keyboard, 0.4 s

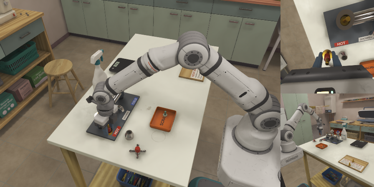R -155 798 657, -1 100 -1, 49 1 87, 30. Base. Camera 900, -1 66 75, 100 1 0

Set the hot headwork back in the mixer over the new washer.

> a38 r36 w64 e2 x9
